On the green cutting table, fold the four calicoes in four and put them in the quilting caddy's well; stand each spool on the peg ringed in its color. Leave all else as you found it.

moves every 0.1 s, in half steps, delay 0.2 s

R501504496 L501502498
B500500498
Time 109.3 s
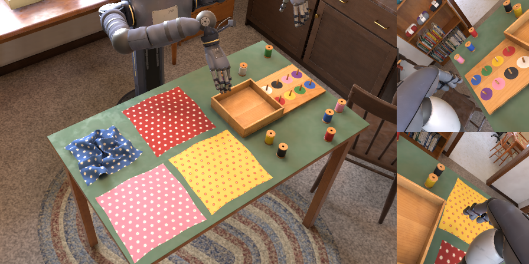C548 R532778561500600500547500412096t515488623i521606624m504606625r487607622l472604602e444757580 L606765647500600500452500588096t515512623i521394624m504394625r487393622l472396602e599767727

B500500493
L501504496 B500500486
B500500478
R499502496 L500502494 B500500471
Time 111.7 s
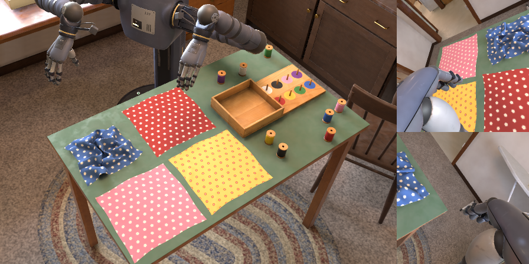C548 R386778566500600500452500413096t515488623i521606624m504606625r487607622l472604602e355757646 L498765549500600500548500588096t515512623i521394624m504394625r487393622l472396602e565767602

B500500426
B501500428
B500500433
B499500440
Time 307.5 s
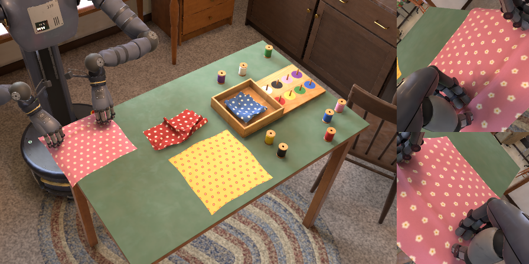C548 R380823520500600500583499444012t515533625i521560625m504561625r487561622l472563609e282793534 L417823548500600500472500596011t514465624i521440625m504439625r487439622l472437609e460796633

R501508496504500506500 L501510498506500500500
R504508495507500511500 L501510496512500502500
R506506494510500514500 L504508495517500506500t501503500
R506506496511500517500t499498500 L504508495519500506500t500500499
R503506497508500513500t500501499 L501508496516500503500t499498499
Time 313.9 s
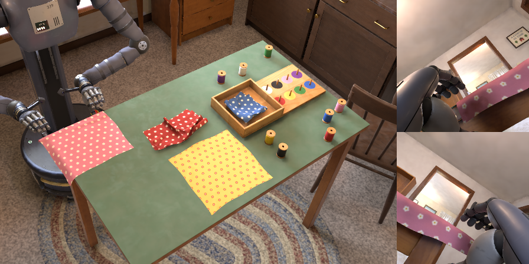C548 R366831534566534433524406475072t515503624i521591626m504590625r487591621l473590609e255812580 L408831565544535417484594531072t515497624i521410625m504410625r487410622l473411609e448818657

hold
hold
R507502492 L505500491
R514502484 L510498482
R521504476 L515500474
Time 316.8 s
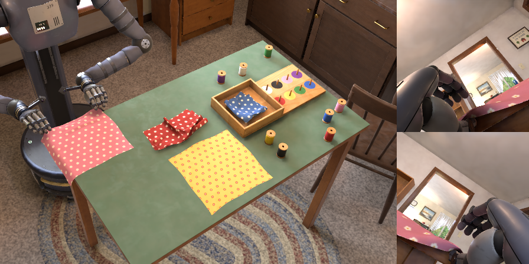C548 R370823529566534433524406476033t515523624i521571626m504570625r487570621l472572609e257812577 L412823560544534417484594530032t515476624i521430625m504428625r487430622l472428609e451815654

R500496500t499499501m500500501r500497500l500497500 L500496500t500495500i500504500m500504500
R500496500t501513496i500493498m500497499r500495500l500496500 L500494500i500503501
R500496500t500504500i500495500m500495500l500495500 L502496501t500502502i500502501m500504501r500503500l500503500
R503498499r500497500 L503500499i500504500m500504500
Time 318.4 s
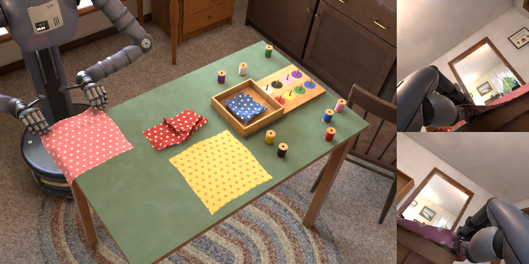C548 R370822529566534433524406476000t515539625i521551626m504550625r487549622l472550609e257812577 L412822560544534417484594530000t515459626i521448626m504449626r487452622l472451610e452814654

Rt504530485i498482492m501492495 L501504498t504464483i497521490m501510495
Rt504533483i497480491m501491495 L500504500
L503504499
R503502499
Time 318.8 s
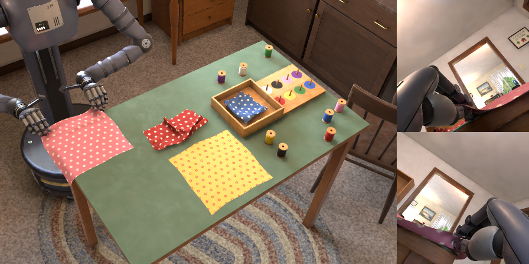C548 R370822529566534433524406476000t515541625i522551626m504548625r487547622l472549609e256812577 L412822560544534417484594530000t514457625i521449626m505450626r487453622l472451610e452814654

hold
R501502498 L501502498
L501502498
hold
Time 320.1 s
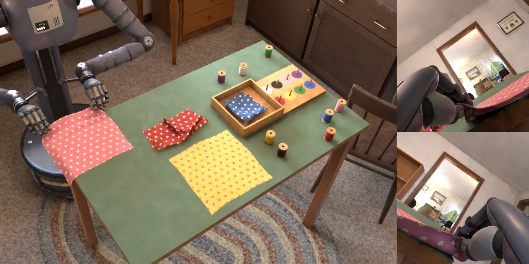C548 R371818527561551439534414462000t515544624i522551626m503547625r487547622l472549609e255810577 L414818558539552424475586545000t515456625i522448626m505450626r487453622l472451610e454812654

R515478480518500515500 L515478480520502511500
R518478479518500515500 L516478478520502511500
R519480477518500515500 L517478476520500511500
R519480475518500515500 L517480476519500513500
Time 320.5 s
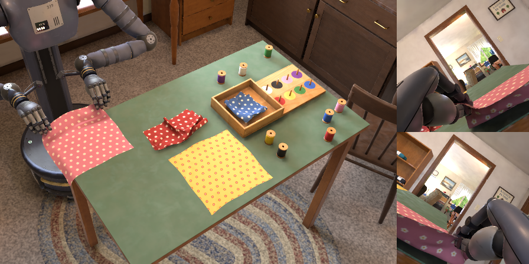C548 R373813524555564446542423452000t515544624i522551626m503548625r487547622l472549609e257807567 L416814555534565432468576556000t515456625i522448626m505449626r487453622l472451610e457809651

R519482475519500513500 L517482476517502512500
R519484475517500512500 L519482475517502512500e513476475
R520486473518500515500 L520484473520500511500e512474470
R521486469518500515500 L520486471520500511500
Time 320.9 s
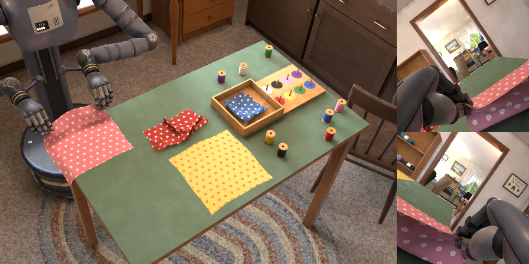C548 R377809520548575455549435442000t515544624i522551626m503548625r487547622l472549609e262802554 L419809551527576441462565566000t515456625i522448626m505449626r487453622l472451610e459805647

R521488469519500513500 L520488471520500511500
R523490470519500513500 L522490472519500513500
R523490470516500514500 L522492472517500512500
R524494468516500514500 L523494470517502512500
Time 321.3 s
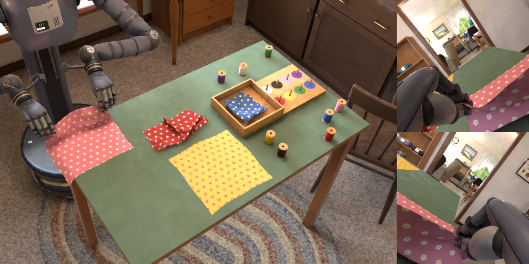C548 R381806514540585466555448435000t515545624i522551626m503548625r487547622l472549609e269798545 L423806546520586452457552574000t515455625i522448626m505449626r487453622l472451610e461800641

R524496468519500513500 L524496468520502511500
R524498468519500513500 L524498468520500511500e505472474
R524500466516500514500 L522500467519500513500e505472474
R524502466516500514500 L524500468517500512500
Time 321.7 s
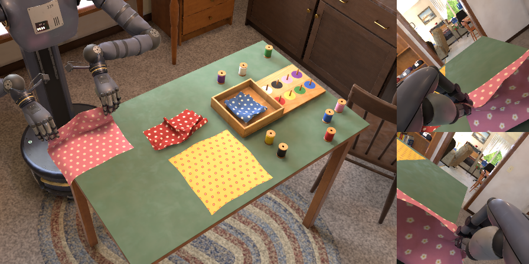C548 R385805508531592478560463429000t515545624i522552626m503548625r487547622l472549609e278796537 L427805540512593464454537581000t515455625i522447626m505449626r487453622l472451610e462796636

R524504468519500513500 L523504470517502512500
R524504468519502513500 L521504469517502512500
R524506468516502514500 L521508469520500511500
R524510468516500514500 L523510470520500511500
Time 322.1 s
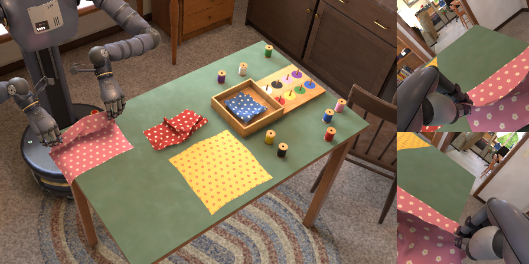C548 R389805502522597490563478425000t515545624i522552626m503548625r487547622l472549609e288794532 L431805535503597477452522585000t515455625i522447626m505449626r487453622l472451610e462791630

R522512467517500512500 L523512470520500511500
R522514467517500512500 L521514469517500512500
R523516470516500514500 L520516471517500512500
R522518472516500514500 L520518471517502512500
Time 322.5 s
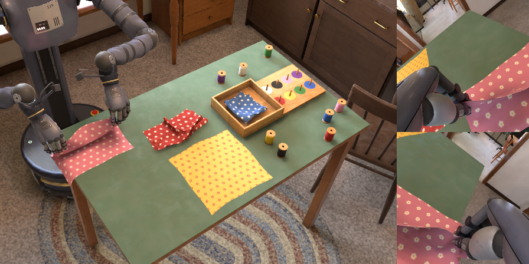C548 R394807497512599502564494423000t515546623i522552626m503548625r487547622l472549609e299791528 L435807529495599491451505587000t515455625i522447626m505449626r487453622l472451610e460787624

R520518471517500512500 L520520471520502511500
R520520471517500512500 L520520473520500511500
R520522471516500514500 L517522474518500510500
R520524473516500514500 L517524474518500510500m500511494
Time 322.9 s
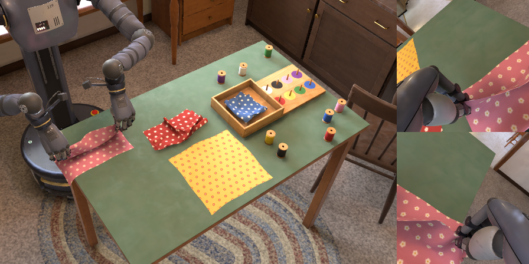C548 R397810491502599515564510424000t515546623i522552626m503548626r487547622l472549609e309788526 L439810524486599505452489587000t515455625i522447626m505449626r487453622l472451610e457784618

R519526477516500514500 L519526475517500512500
R517526476517502512500 L517526476517500512500
R516526478517502512500 L514526477518500510500
R515524482515500512500 L513524479516500510500
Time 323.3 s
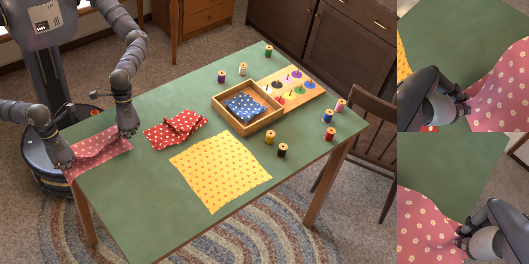C548 R400814488493596526563524426000t515546623i522552626m503548625r487547622l472549609e321785525 L442814521478596516454476585000t514454625i522447626m505449626r487453622l472451610e452780610

R512522485510500508500 L512522483511500506500
R511520487 L509520486
R508516488 L506516487502500501500
R507512492 L506514489
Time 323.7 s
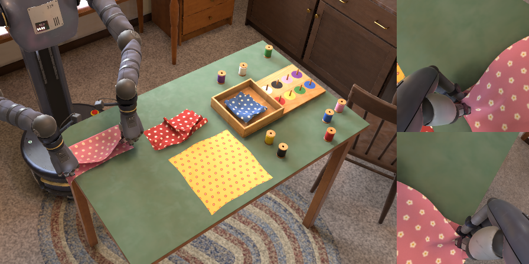C548 R402818485486592536560537429000t515546623i522552626m503548625r487547622l472549609e330780526 L444818518472592526456463582000t514454625i522447626m505449627r487453622l472451610e445775603

R504510493 L505510491
hold
hold
hold
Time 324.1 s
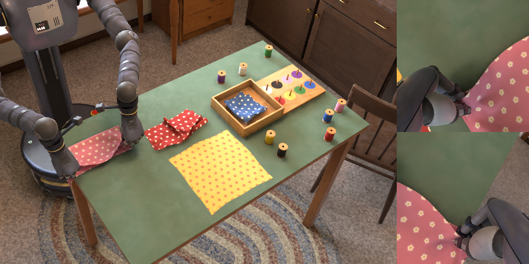C548 R403820484486592536560537429000t515546623i522552626m503548625r487547622l472549609e332780526 L444820517472592527456462582000t514454625i522447626m505449627r487453622l472451610e443774602

hold
hold
R504504493 L504504493
L505504491
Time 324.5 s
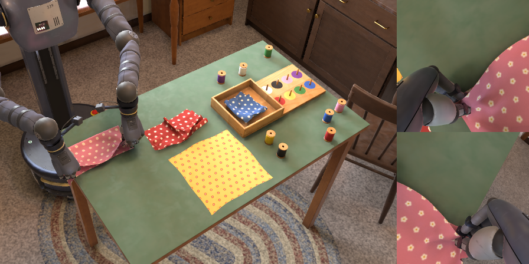C548 R403820484486592536560537429000t515546623i522552626m503548625r487547622l472549609e332781526 L444820517472592527456463582000t514454625i522447626m505449627r487453622l472451610e443775602

hold
hold
hold
hold
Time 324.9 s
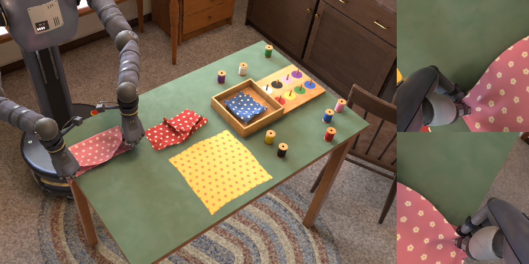C548 R403820483486592536560537429000t515546623i522552626m503548625r487547622l472549609e332780526 L445820517472592527456462582000t514454625i522447626m505449627r487453622l472451610e443774601

hold
hold
hold
hold
hold
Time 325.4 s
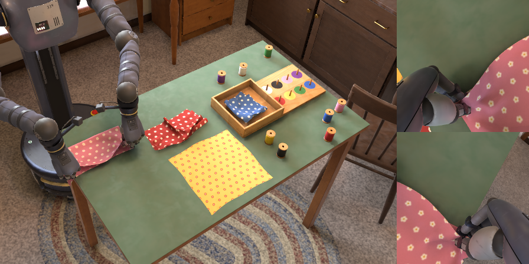C548 R403820483486592536560537429000t515546623i522552626m503548625r487547622l472549609e332780526 L445820517472592527456463582000t514454625i522447626m505449627r487453622l472451610e443774601

hold
hold
hold
hold
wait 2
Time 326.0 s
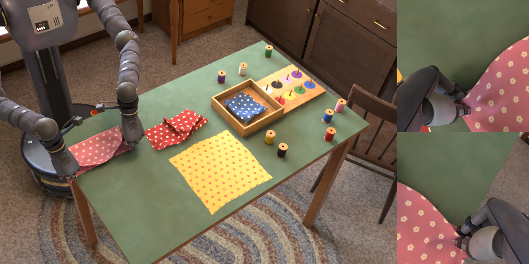C548 R403820483486592536560537429000t515546623i522552626m503547625r487547622l472549609e332780526 L445820517472592527456463582000t514454625i522447626m505449627r487453622l472451610e443774601

hold
hold
hold
hold
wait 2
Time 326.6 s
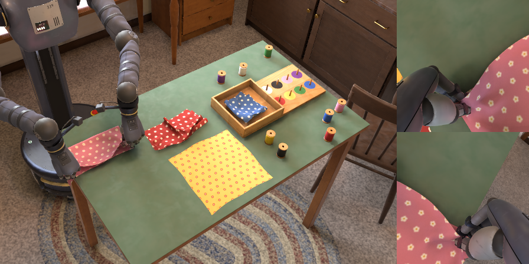C548 R403820483486592536560537429000t515546623i522552626m503547625r487547622l472549609e332780526 L445820517472592527456463582000t514454625i522447626m505449627r487453622l472451610e443774601

hold
hold
hold
hold
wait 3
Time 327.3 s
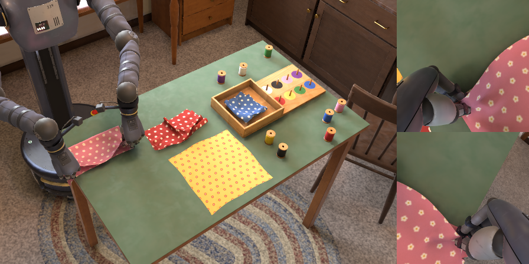C548 R403820483486592536560537429000t515546623i522552626m503547625r487547622l472549609e332780526 L445820517472592527456463582000t514454625i522447626m505449627r487453622l472451610e443774601

hold
hold
hold
hold
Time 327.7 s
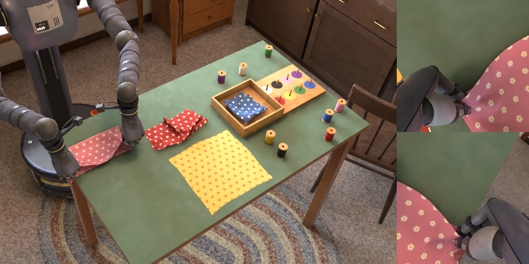C548 R403820483486592536560537429000t515546623i522552626m503547625r487547622l472549609e332780526 L445820517472592527456463582000t514454625i522447626m505449627r487453622l472451610e443774601

hold
hold
hold
hold
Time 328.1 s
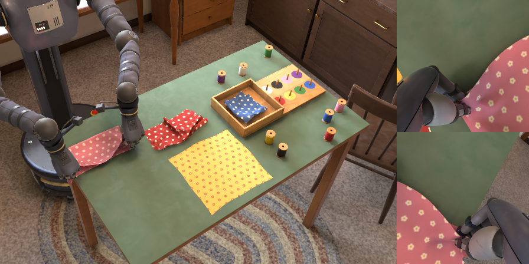C548 R403820483486592536560537429000t515546623i522552626m503547625r487547622l472549609e332780526 L445820517472592527456463582000t514454625i522447626m505449627r487453622l472451610e443774601

hold
hold
hold
hold
hold
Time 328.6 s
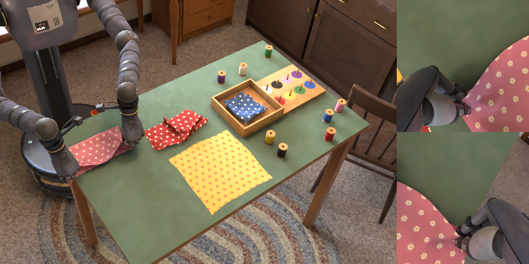C548 R403820483486592536560537429000t515546623i522552626m503547625r487547622l472549609e332780526 L445820517472592527456463582000t514454625i522447626m505449627r487453622l472451610e443774601

hold
hold
hold
hold
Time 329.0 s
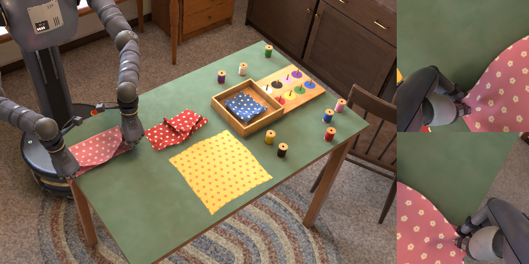C548 R403820483486592536560537429000t515546623i522552626m503548625r487547622l472549609e332780526 L445820517472592527456463582000t514454625i522447626m505449627r487453622l472451610e443774601

hold
hold
hold
hold
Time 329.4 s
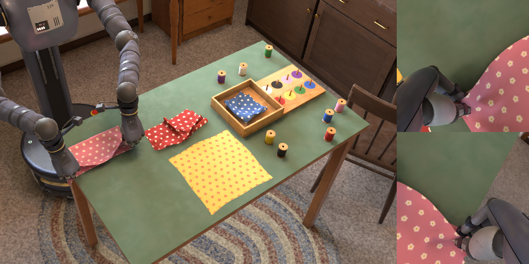C548 R403820483486592536560537429000t515546623i522552626m503547625r487547622l472549609e332780526 L445820517472592527456463582000t514454625i522447626m505449627r487453622l472451610e443774601

hold
hold
hold
hold
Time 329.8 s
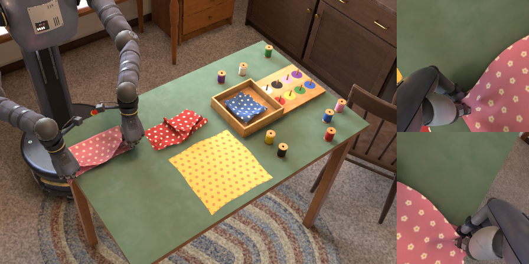C548 R403820483486592536560537429000t515546623i522552626m503547625r487547622l472549609e332780526 L445820517472592527456463582000t514454625i522447626m505449627r487453622l472451610e443774601

hold
hold
hold
hold
hold
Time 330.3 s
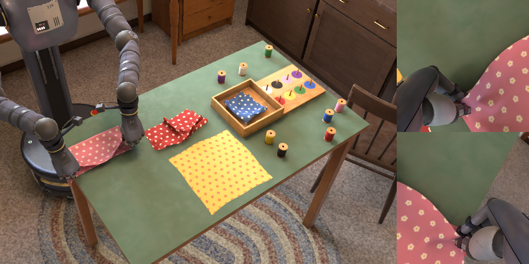C548 R403820483486592536560537429000t515546623i522552626m503548625r487547622l472549609e332780526 L445820517472592527456463582000t514454625i522447626m505449627r487453622l472451610e443774601

hold
hold
hold
hold
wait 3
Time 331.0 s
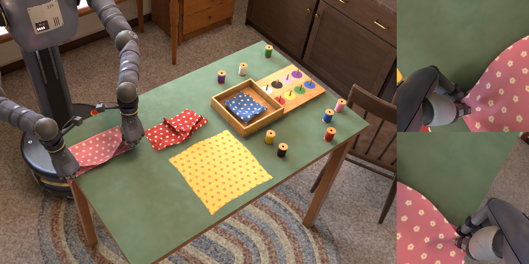C548 R403820483486592536560537429000t515546623i522552626m503547625r487547622l472549609e332780526 L445820517472592527456463582000t514454625i522447626m505449627r487453622l472451610e443774601

hold
hold
hold
hold
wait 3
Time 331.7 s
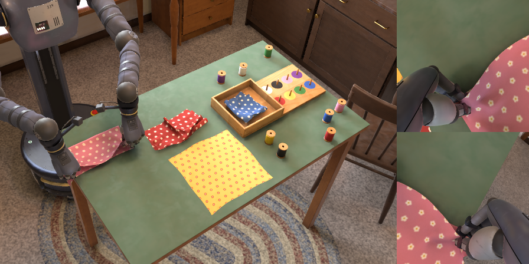C548 R403820483486592536560537429000t515546623i522552626m503547625r487547622l472549609e332780526 L445820517472592527456463582000t514454625i522447626m505449627r487453622l472451610e443774601

hold
hold
hold
hold
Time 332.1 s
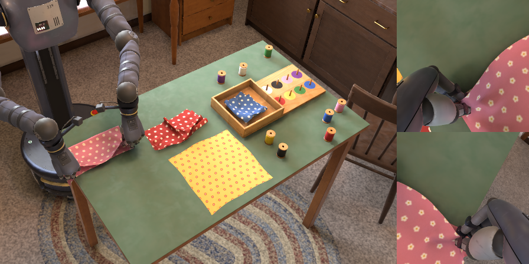C548 R403820483486592536560537429000t515546623i522552626m503548625r487547622l472549609e332780526 L445820517472592527456463582000t514454625i522447626m505449627r487453622l472451610e443774601

hold
hold
hold
hold
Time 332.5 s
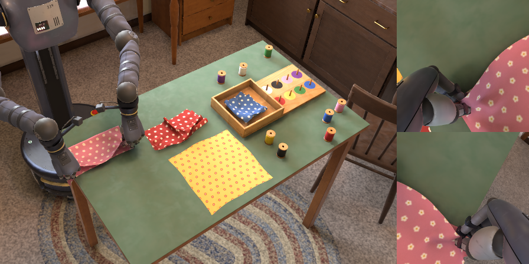C548 R403820483486592536560537429000t515546623i522552626m503548625r487547622l472549609e332780526 L445820517472592527456463582000t514454625i522447626m505449627r487453622l472451610e443774601

hold
R503504499 L501504498
R500504500 L497504501
R497504503 L497506503
R497504503 L494504504
R497504503 L497504503
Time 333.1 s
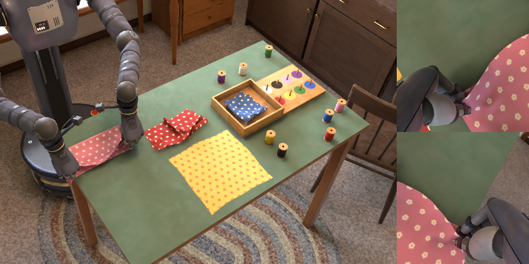C548 R403821484486592536560537429000t515546623i522552626m503548625r487547622l472549609e332781526 L444820518472592527456463582000t514454625i522447626m505449627r487453622l472451610e444775602

R499504502t504527486i497479491 L499504502t504469485i497522490
Rt503517491i498487494m501499497r500505500l499505500 Lt503479491i498514494m500505496r500496500l499495500
Rt501497499i500503500m501510500r500510500l499513501 L501504496t501501498i499497499m499493498r500491500l499489501
Rt500484501i500512499m500516500r499521502l500520501 Lt501516500i499490499m499492498r499479502l500484500
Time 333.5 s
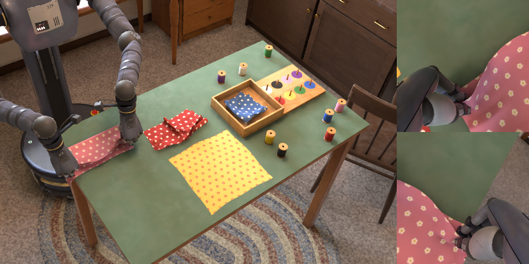C548 R402821485486592536560537429000t515546623i522552626m503548625r487547622l472549609e329782526 L443821519472592527456463582000t514454625i522447626m505449627r487453622l472451610e446777604

R503504497t500480502i499514500m501512500r500515501l501512500 L502504494t500520500i499487500m499486500r500484501
Rt500483501i499513499m501511500r500509499l501505499 Lt501519500i499488499m500489500r500490499l501495499
Rt500493500i499505499m501505500l501503499 Lt500508500i500495499m500494500r501498498l500495499
Rt500499500 Lt500502500l500496500
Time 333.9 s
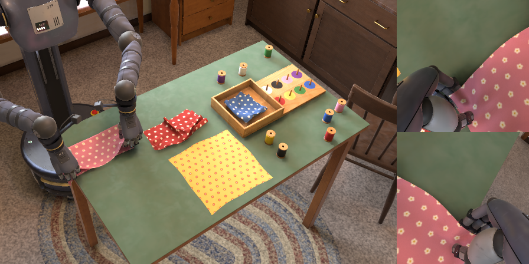C548 R402821486486592536560537429013t515533624i522562626m503561625r487565623l472566610e329782526 L443821520472592527456462582012t515466624i521438626m504440625r487435623l472436610e446777604

Ri500499500 Lt500499500i500501500
Lt500499500
hold
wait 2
R504502493 L504502493498500499500
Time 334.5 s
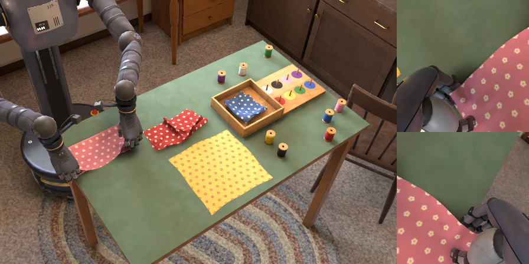C548 R401821486486592536560537429025t515527624i521567625m504566625r487567621l473569609e329782526 L443821519472592527456462582025t515473624i521434625m504433625r488433621l472431609e446777604

R507500492496500499500 L506500489496500499500
R510496489495500496500 L509498486495500496500
R512496485493500496500 L510496484494500494500
R513494481492500493500 L512494483492500493500
R513492481490500492500 L513492481489500494500
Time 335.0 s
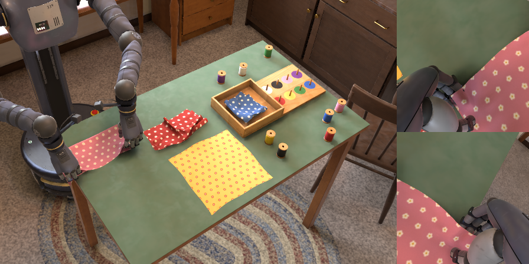C548 R402820485487593534560535428025t515527624i521567625m504566625r487567621l473569609e329782526 L443820518473593525456465583025t515473624i521434625m504433625r488433621l472431609e446777604

R513488481488500492500 L513488479488500492500
R514484484488500492500e471498492 L513484481488500492500
R512482485488500492500 L510480482488500492500e524496517
R511478487488498492500t500496500i500504500m500505500r500505500l500505500 L509478486490502492500t500505500i500495500m500495500r500495500l500495500
